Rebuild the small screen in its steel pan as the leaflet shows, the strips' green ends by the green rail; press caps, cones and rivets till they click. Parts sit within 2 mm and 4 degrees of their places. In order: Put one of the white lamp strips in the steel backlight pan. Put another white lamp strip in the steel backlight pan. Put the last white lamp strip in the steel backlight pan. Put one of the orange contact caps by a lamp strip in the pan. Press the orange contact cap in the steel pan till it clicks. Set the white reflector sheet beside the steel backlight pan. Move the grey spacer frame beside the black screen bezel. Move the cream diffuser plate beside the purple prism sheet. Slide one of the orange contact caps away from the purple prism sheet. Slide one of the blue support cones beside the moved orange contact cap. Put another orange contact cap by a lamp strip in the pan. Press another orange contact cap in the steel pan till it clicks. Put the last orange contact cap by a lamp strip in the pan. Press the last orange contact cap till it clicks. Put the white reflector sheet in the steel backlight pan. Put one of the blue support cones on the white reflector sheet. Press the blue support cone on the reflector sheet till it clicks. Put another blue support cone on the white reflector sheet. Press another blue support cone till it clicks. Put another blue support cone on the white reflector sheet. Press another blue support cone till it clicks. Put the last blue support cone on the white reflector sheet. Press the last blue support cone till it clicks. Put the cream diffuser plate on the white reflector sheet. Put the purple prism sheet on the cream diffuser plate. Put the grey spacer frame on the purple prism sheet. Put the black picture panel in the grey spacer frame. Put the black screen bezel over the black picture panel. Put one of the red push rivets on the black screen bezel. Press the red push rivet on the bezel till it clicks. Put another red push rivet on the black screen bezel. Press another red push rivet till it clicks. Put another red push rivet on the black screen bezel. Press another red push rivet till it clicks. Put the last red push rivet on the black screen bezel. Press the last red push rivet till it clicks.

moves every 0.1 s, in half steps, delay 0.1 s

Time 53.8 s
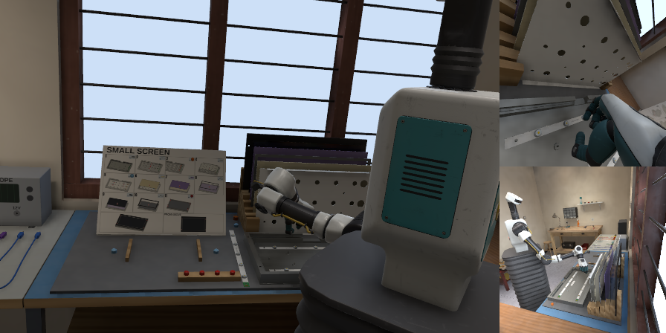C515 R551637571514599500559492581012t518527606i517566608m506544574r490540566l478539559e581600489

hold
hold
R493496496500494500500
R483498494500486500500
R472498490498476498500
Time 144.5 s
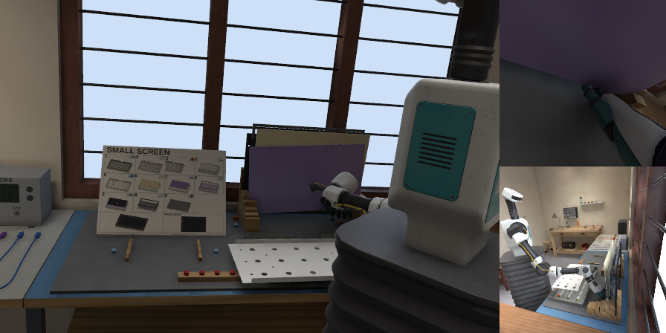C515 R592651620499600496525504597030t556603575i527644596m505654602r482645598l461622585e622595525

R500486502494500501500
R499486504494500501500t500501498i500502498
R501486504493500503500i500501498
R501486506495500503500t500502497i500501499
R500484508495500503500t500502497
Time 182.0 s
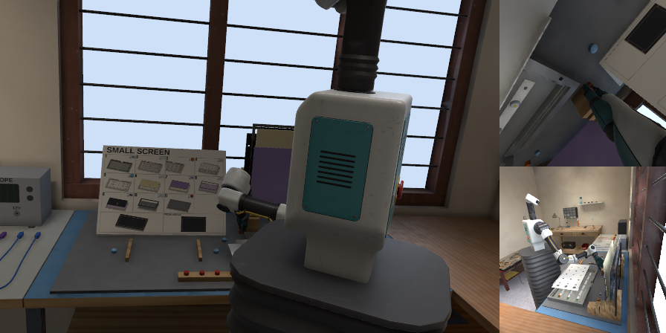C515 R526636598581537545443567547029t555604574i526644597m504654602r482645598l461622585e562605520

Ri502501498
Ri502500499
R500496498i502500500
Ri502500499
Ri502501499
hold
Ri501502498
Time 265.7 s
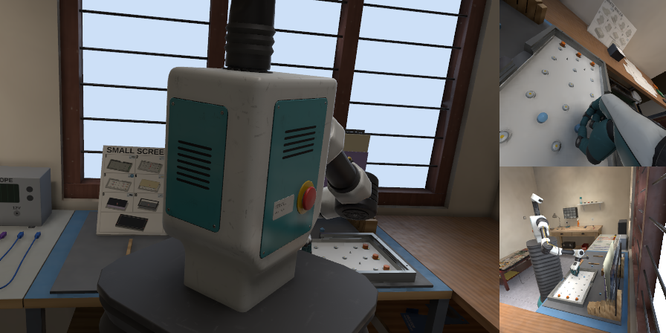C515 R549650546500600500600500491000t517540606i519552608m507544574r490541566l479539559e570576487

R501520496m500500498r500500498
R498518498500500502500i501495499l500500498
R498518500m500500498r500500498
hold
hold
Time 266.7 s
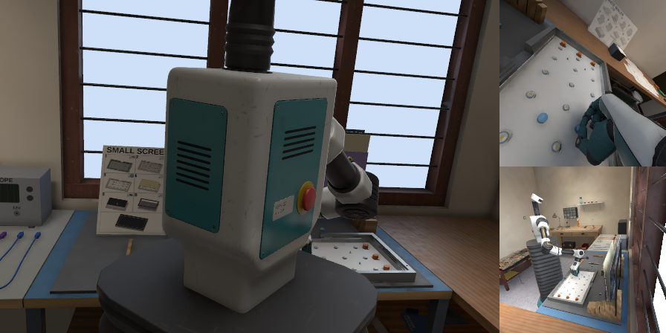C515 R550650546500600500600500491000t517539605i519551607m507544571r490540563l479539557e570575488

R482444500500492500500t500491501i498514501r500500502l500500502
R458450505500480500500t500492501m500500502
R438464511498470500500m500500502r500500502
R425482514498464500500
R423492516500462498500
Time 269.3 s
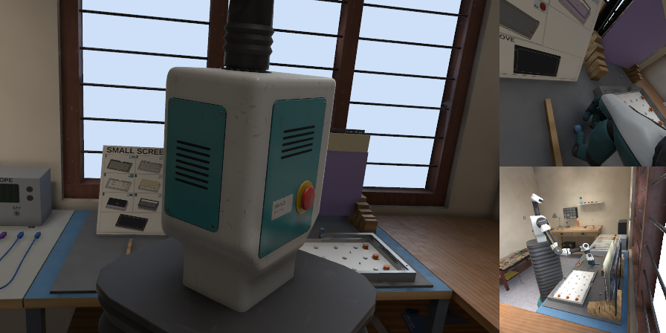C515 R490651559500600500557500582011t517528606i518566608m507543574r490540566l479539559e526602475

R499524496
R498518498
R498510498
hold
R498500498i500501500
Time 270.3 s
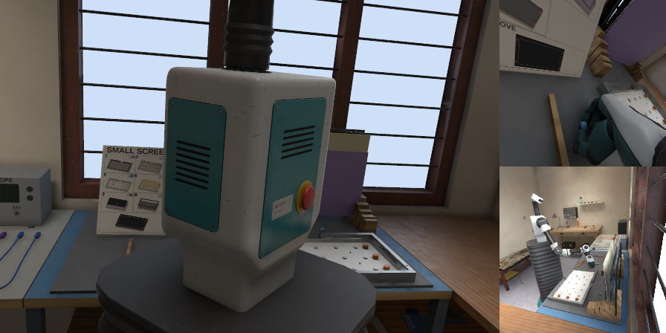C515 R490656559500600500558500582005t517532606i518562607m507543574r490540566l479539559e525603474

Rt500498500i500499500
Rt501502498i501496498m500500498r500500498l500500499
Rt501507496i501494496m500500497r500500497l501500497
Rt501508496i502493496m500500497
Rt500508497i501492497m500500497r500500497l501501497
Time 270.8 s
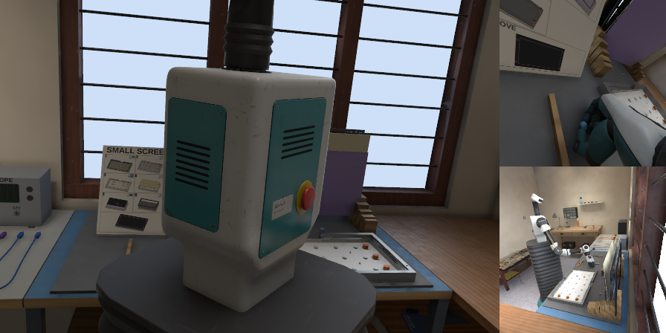C515 R490656559500600500558500582004t518533605i518560607m507544572r490540564l479539558e525603474

Rm500500497r500500497
Ri501491497m500500497l500500498
Rm500500497r500500497l500500498
Rt500508497i502491496m500500497l500500498
R500492498
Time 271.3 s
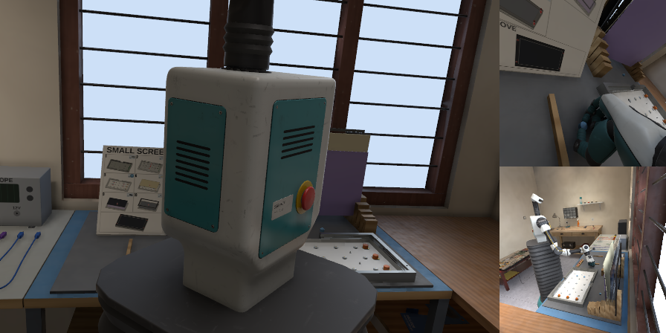C515 R489656559500600500558500582003t518534606i518560608m507544567r491540560l479540554e525603474

R500480498t500508496m500500497r499501498l500501498
R500464490
R500448473500504500500
R500440455500506500500m500501498r500501499l500501499
R499434440500508500500
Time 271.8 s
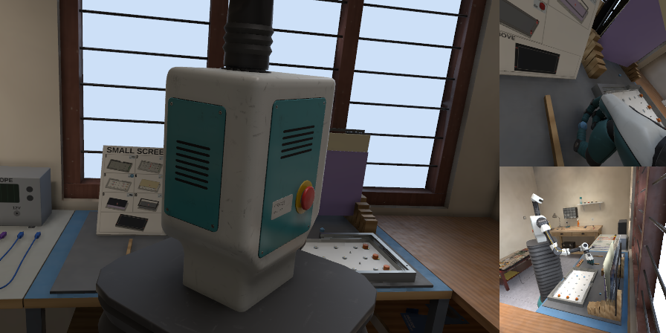C515 R490649556500600500559500581003t518534606i519559608m507544564r490541557l478541552e527603474

R501442439500506500500
R500454453500506500500i501491495r500501499
R498472471
R497486485
hold
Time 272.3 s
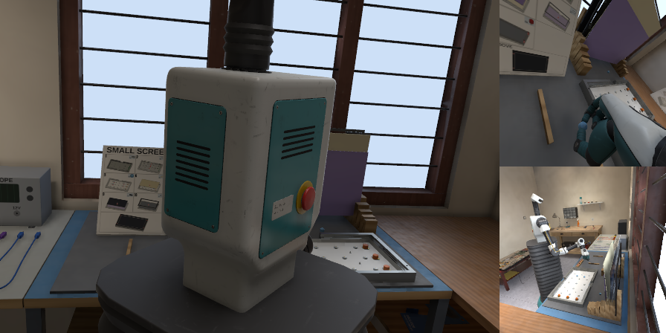C515 R490638544500600501562500578003t518534606i518559608m507545562r490542556l478542551e531605469

hold
hold
B500499500
B498497500
B496493500
B493489500
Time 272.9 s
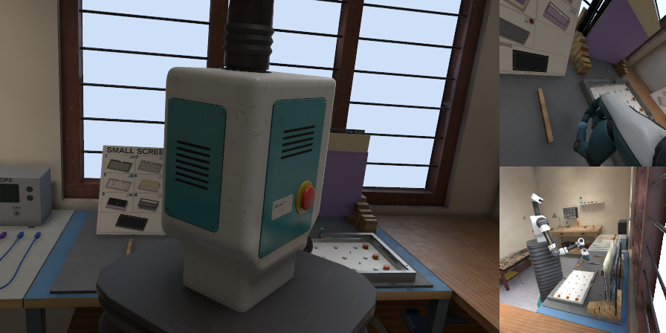C515 R490638544500600500562500578003t518534606i518559608m507545562r490542556l478542551e531605469

B491485500
R504498499 B489482500
B488479500
B486476501
B484472501
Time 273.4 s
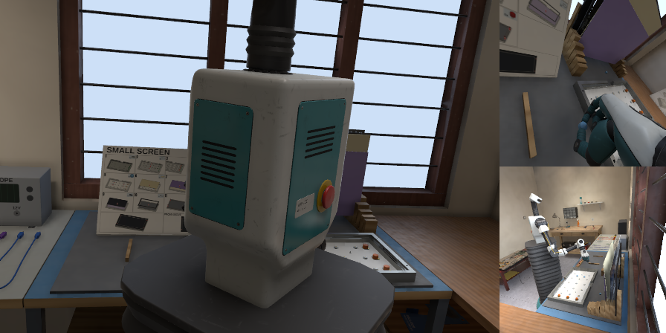C515 R499638549500600500562500578003t518534606i518559608m507545562r490542556l478542551e540605473

B482470500
B480467500
B479465500
B479463500
B477461501
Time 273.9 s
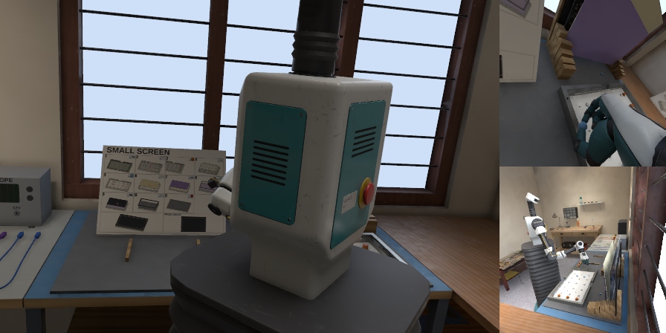C515 R516638556500600500562500578003t518534606i518559608m507545562r490542556l478542551e557605481

B476460501
B476460500
B476459500
B476459501
B475458501
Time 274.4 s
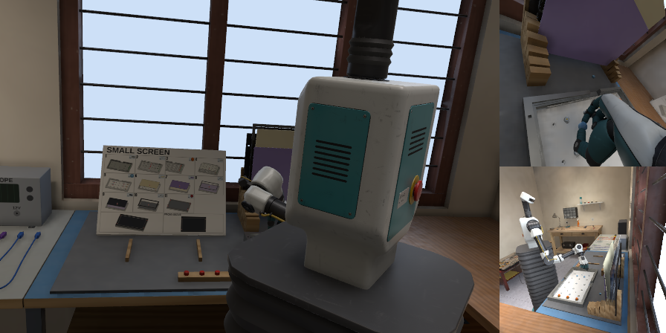C515 R538638566500600500562500578003t518534606i518559608m507545562r490542556l478542551e579605491

B476459500
B477460500
B478461500
B478463501
B479464501
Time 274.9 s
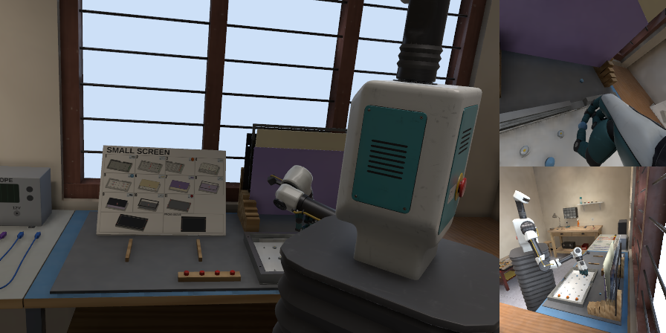C515 R560638577500600500562500578003t518534606i518559608m507545562r490542556l478542551e601605501

B480467500
B481469500
B483472500
B485474500
B487478500
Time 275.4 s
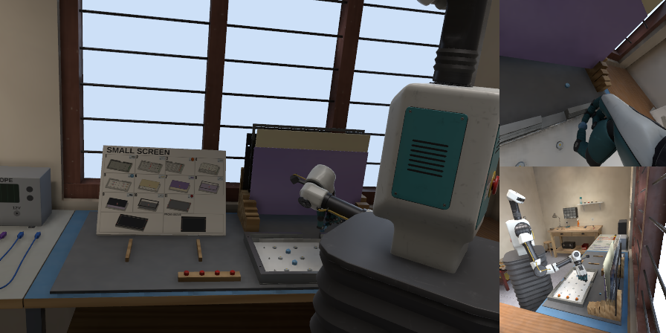C515 R578638585500600500562500579003t518534606i518559608m507545562r490542556l478542551e619605509

B489482501
B491485501
B493488500
B496492500
B498496500
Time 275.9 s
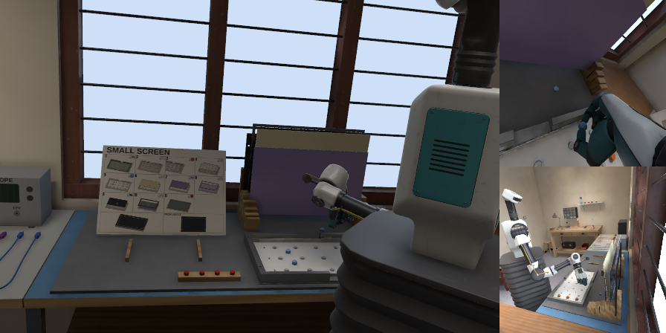C515 R587638589500600500562500579003t518534606i518559608m507545562r490542556l478542551e628605514

hold
hold
Rt500507497i502490494
hold
hold
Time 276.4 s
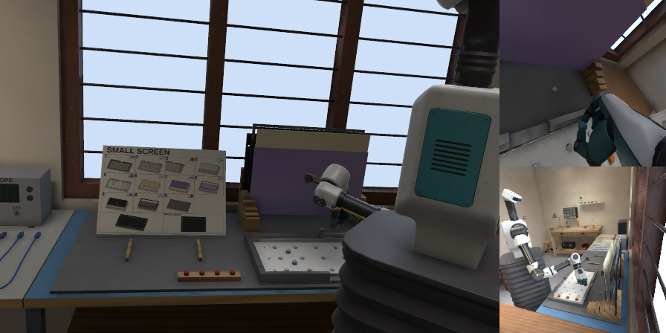C515 R588638589500600500562500579003t518533606i518559608m507545562r490542556l478542551e629605514

R513510480500508500500
R526526459500516500500
R539542437500522500500
R542548431500524500500
R535548442500522500500
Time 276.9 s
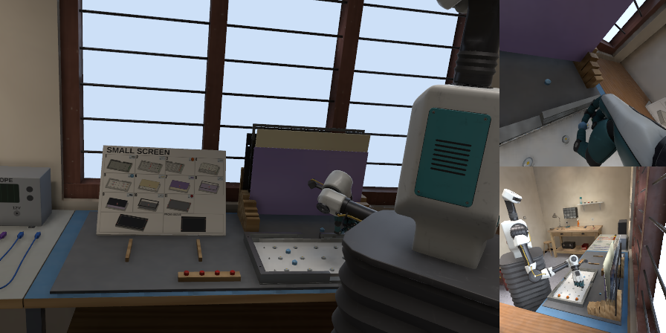C515 R592641585500600500567500574004t518533606i518559608m507545562r490542556l478542551e633606509

R525538462500516500500
R510520482
R503508495
R498498500
hold
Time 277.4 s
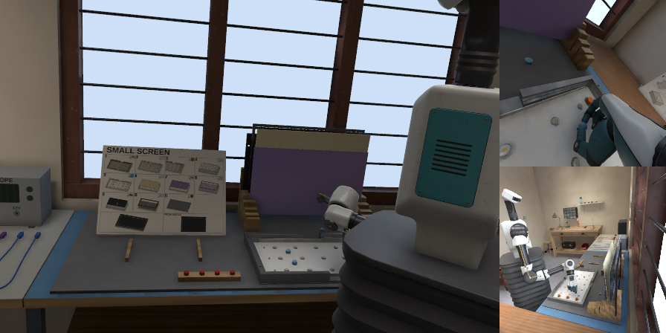C515 R598651574500600500576500564004t518533606i518559608m507545562r490542556l478542551e637608502

hold
R497500497
R497502497
hold
hold
R498500500
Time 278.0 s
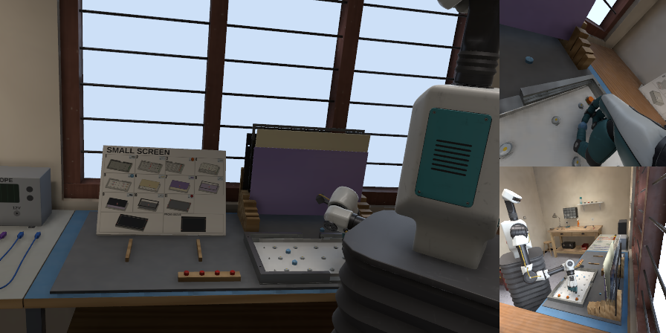C515 R598651574500600500576500565004t518533606i518559608m507545562r490542556l478542551e637608502

R498504500
R498508498
R498508498
hold
R498500500
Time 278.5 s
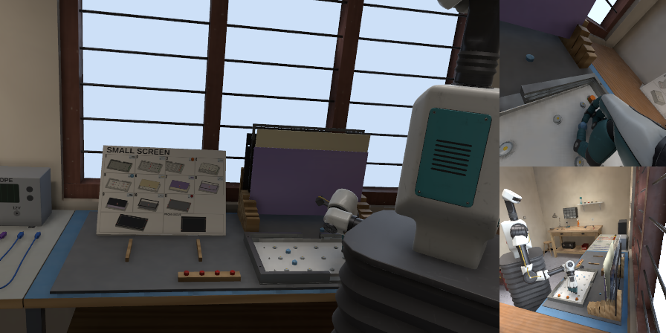C515 R598653574500600500576500565004t518533606i518559608m507545562r490542556l478542551e636608501

hold
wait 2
Rt501513494i503486491m500500501
Rt501512495i503487492
R498496500t500504499i501495498m500500501
Rt500499500i499501500m500500499
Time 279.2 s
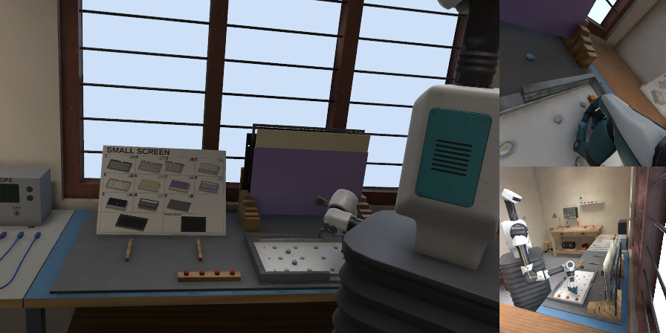C515 R598654574500600500576500565003t518533606i519559608m507545563r490542556l478542551e636608501

Rt500496500i499503500m500500499
Rt500497500i499503500
hold
R498496498i499502500m500499504r500498502l500499501
R500482498m500498507r500498506l501498505
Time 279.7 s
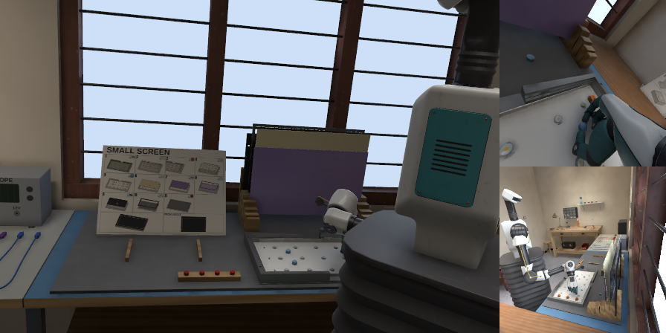C515 R598653575500600500576500565008t518530606i518562608m507545562r490542556l478542551e636608501

R500470498t500505500i501495500m499499511r500498510l501497509
R502474498i501495500
Ri501495500r500500504
Rt500502500i501495500l500500501
Rt500502500i500495500
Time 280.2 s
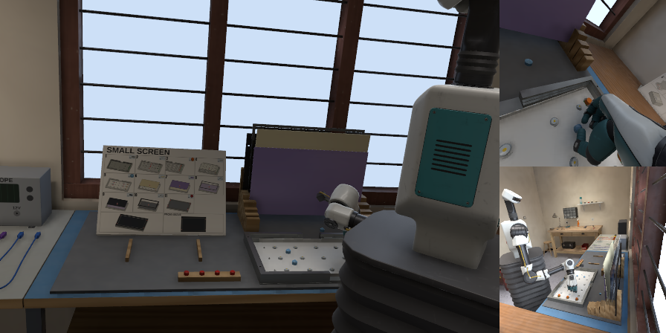C515 R598650574500600500576500565001t518534607i519559608m506543574r490540566l479539560e637608502

Ri500495500
Rt500503500i500496500
Rt500503500
R498498500t500503500
R498506500t500504500
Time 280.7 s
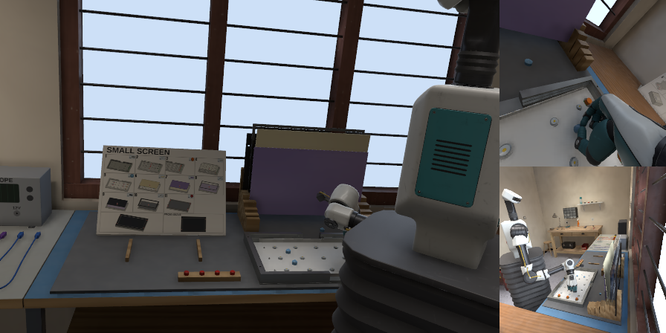C515 R598650574500600500576500565000t518538607i519552608m506543574r490540566l479539560e637608502

R498512498t500505499
R498516498t500502498i501496498l500500499
R500520498t500503498i501494497m500500499r500501498l500501498
R500522498m500500498
R498520498i500495498r500500498
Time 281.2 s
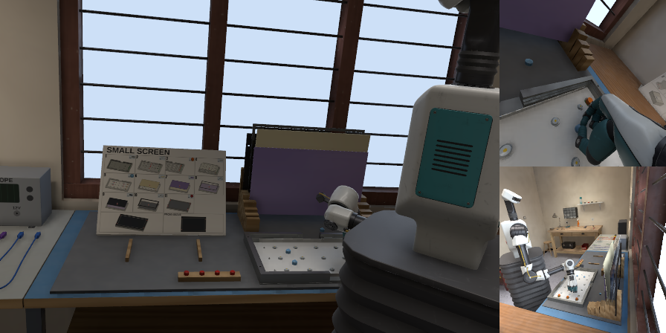C515 R598651575500600501576500564000t518539605i519552607m506543574r490540566l479539559e637608502

R498520498m500500498l500500499
hold
hold
R498508498
R498496498t500503500i500497500r500500499
R498484498t500501500i500499500r500500499
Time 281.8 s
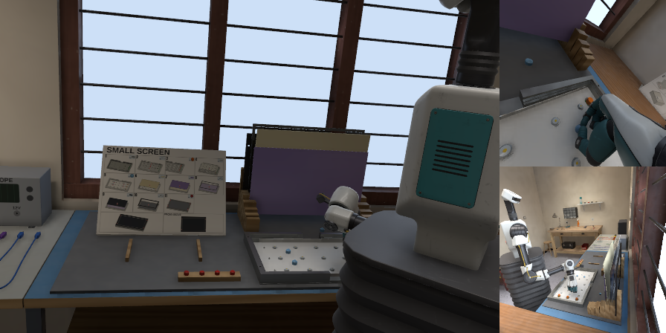C515 R598651575499600501576500565000t517538605i519552607m506543571r490540564l478540557e637608502

R498470498t500499499i500501499r500500501
R497456503500498498500t500489501i498514500m500500501l500500501
R492450517500494498500t500491500m500500502r500500502
R482454543500486500500t500492501m500500502l500500501
R474464572500476500500i499504501m500500502r500500501l501500501
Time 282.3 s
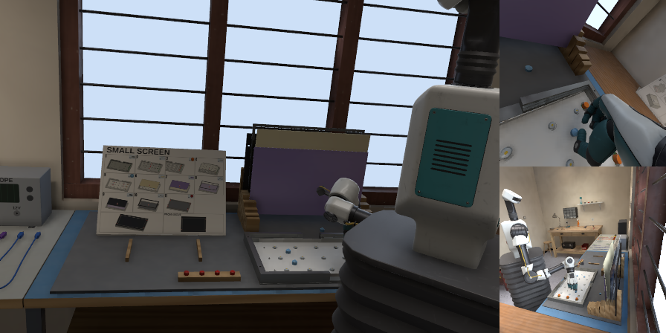C515 R598644576500600500575500566006t517531606i518562607m506543572r490540564l478539558e637607505

R467478593500470500500r500500501
R466490599500468500500i500501500
R466496597500468500500l500500501
R466496597500468500500
R467502595502468500500
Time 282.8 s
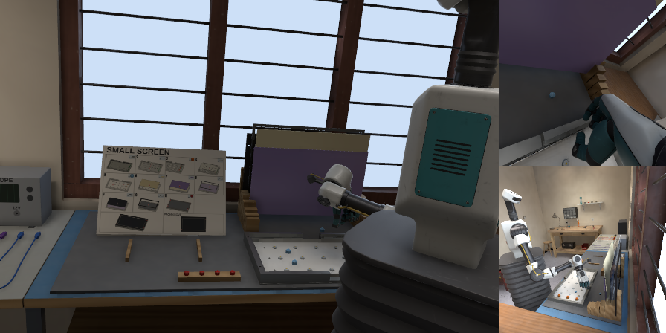C515 R590639598500600499557500582011t517528606i517566608m506543574r490540566l479539559e632602520

R467510591502470500500
R473532574502474500500
R480548555502480500500
R487552530
R493538511
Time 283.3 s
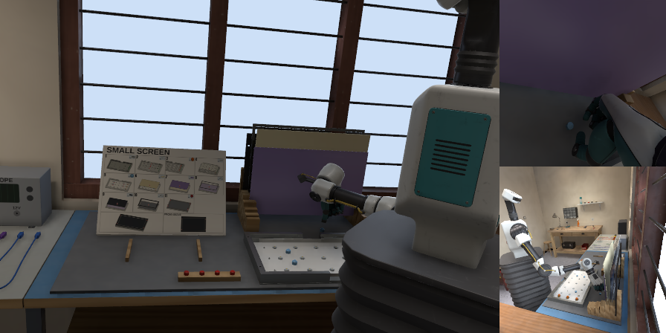C515 R584644618501600499538501593011t517528606i518566608m506543574r490540566l479539560e621597530

R498522498502498502500
R501506496
hold
hold
hold
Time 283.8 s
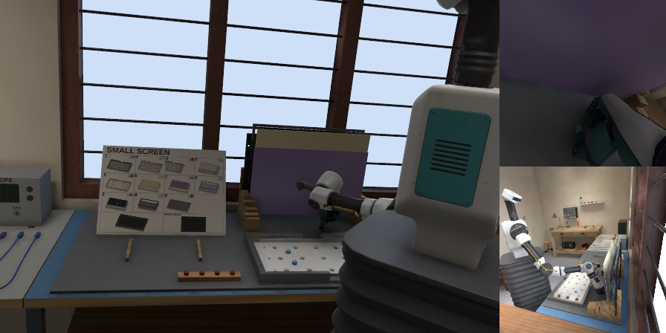C515 R583651621500600499534501594011t517528606i518566608m506543574r490540566l479539560e619597530

hold
hold
R503496497
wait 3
R498508498
R499518496
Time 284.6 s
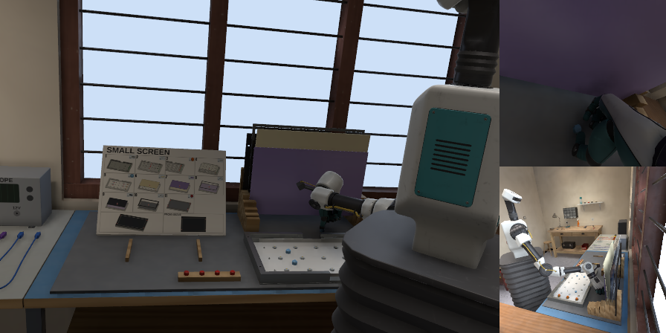C515 R583651620500600500534501594011t517528606i518566608m506543574r490540566l479539560e620597529

R499522496
R499518496
R498510498
hold
hold
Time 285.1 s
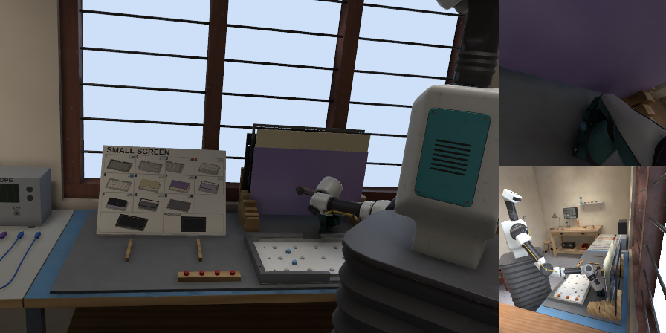C515 R583656620500600500534500594011t517528606i518566607m506543574r490540566l479539560e618597529

Rt500505500i500496501
hold
hold
R499500496i501495500
Rt500501500i501495500
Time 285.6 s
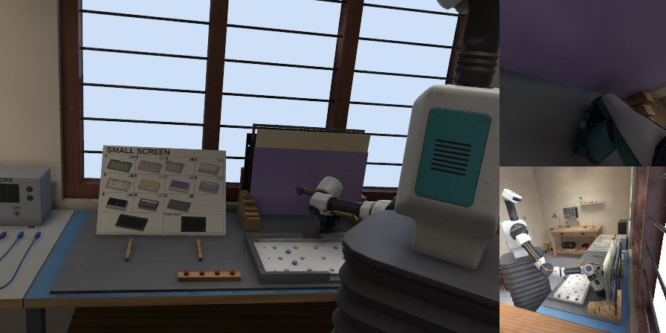C515 R583656621500600500534500594005t517533606i518563608m506543574r490540566l479539560e618597529

Rt500501500i501495500
Rt500499499i500499499
Rt501503498i501496498m500501498r500500498l500500498
Rt501507496i501493496m500500497r500500497
Rt501508497m500500497l501500497
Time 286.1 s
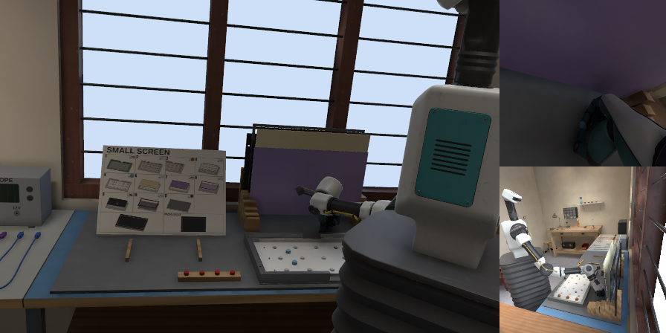C515 R583656620500600500534500594004t518533605i519560607m506544573r490540565l479539559e618597529

Rt501508497i501492497m500500497r500500497
Rm500500497r500500497l501501498
Ri502491497m500500497r500500497l500500498
Ri502491496m500500497r500500497l500500498
Rt501508497m500500497r500500497l500500498
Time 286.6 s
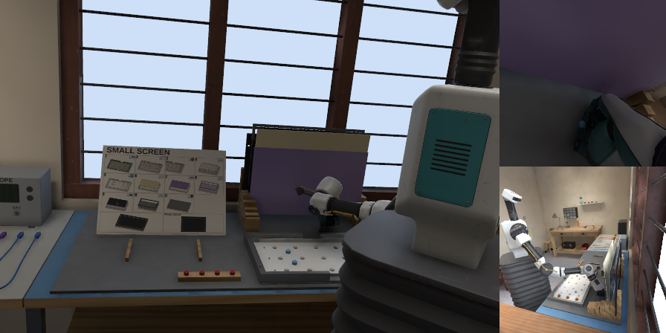C515 R583656620500600500534500594002t518534606i519560608m506543568r491540560l479540555e618597529

hold
R499492496t501508496m500500497r499501498l500501498
R499478496
R502452492500502498500t501507497i501492496m500501498l500501498
R505428485500504500500t500504498i500495497r500501499
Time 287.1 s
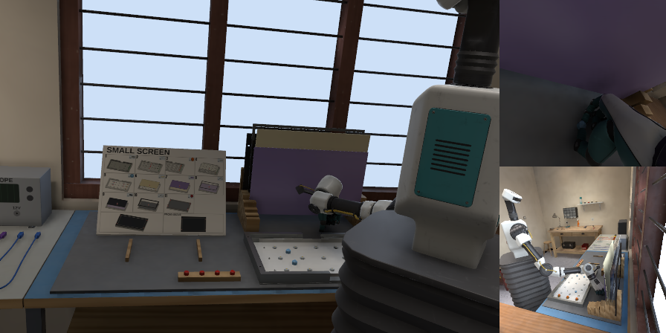C515 R583653620500600500534500594002t518534606i519560608m506544564r490541557l478541552e618598529

R511424461500508500500t500503499i500496498l500501499
R520434431500516500500t500504499i500495498m500501500r500502499
R528458404500522500500t501505498i501494498
R531480390500524500500t501506497i501493497
R531494386498526500500t501507496i501492496
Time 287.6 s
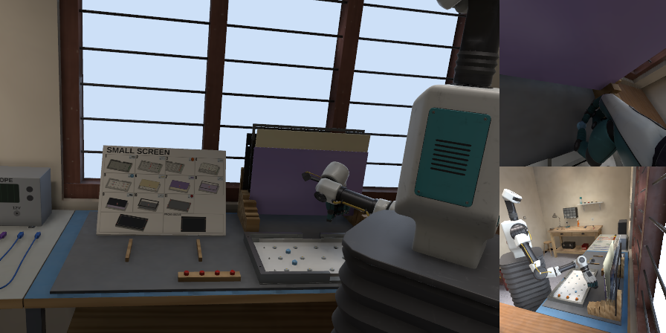C515 R587639605500600501546500589003t518534606i518559608m506545563r490543556l478542551e629600525

R531498386498526500500t501508496i502492495
R531498388498526500500t501509496i502491495
R531500386498526500500
R531500386498528498500
R531504386498528498500
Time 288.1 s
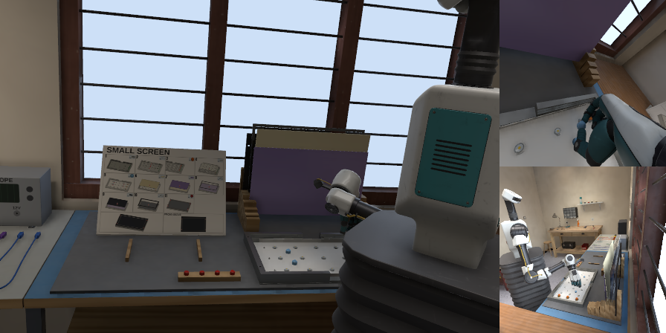C515 R595639577499600500564500577003t518534606i519559608m506545563r490543556l478542551e639606508

R527518397498524500500
R521542415498520500500
R515554442500514500500
R507552467500508500500t501506498i501494497
R503534488t500503499i500496498
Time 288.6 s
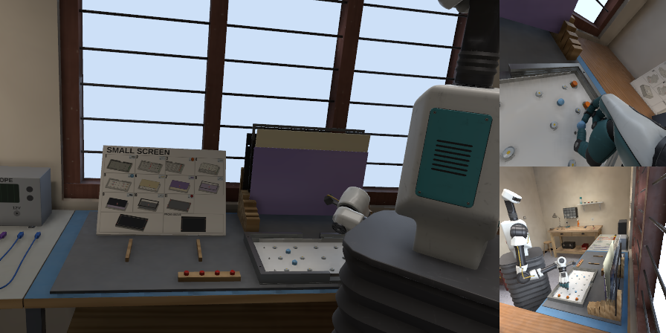C515 R601647557500600500576500565003t518534606i519559608m506545563r490543556l478542551e640609487

R498516498
hold
Rt501504498
R498498498
hold
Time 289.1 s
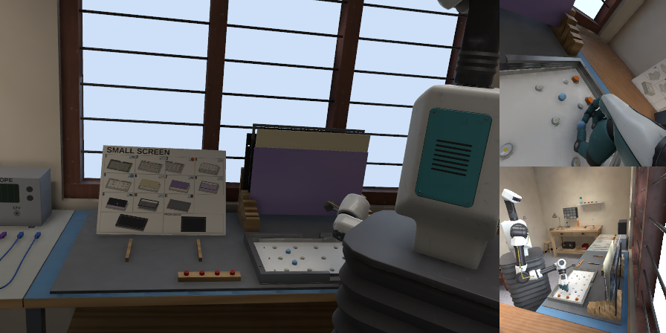C515 R602651556500600500577500564004t518534606i518559608m506545563r490543556l478542551e640609485

hold
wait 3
R496498501
hold
hold
hold
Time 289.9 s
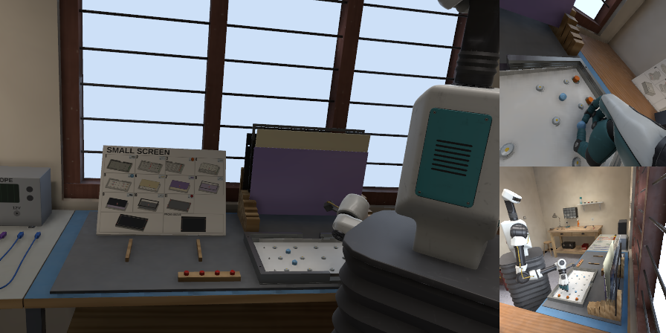C515 R601651556499600500577500564004t518534606i518559608m506545563r490543556l478542551e640609485

R498498498
R499498496
R499498496
hold
R498502498
R498506498
R498508498
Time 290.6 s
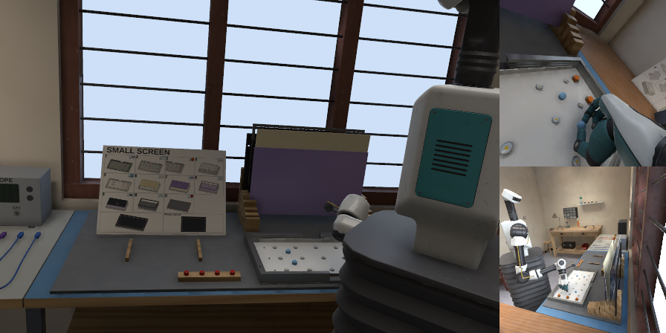C515 R601651556499600500577500564004t518534606i518559608m506545563r490543556l478542551e640609484

R498508500
hold
hold
hold
hold
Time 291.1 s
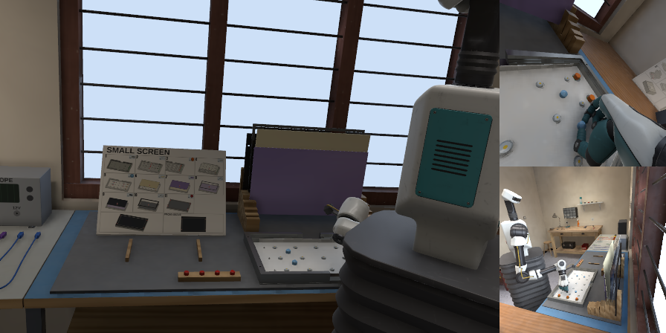C515 R602653555500600500577500564004t518534606i518559608m506545563r490543556l478542551e640609484

hold
R498498500t500506498i501494497m500499501r500500501l501499501
R500498498m500500501
Rt500502499i500498499m500501500r500500499l500501500
Rt501499500i500501500m500501499r500500499l500501499
Rt501496500i500503500
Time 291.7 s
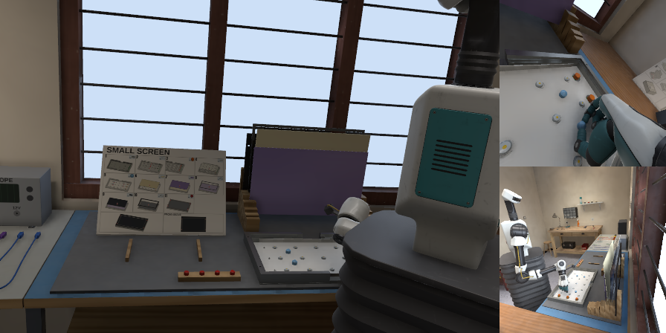C515 R602653555499600500577500564004t517534606i518559608m506545564r490543557l478541552e641609484

hold
Ri500502500
R498496500t499500500i500502500m500499504r500498502l500498502
R498484502m500498507r500498506l500499503
R497472503t499505500i500495500m500498511r500498510l501497508
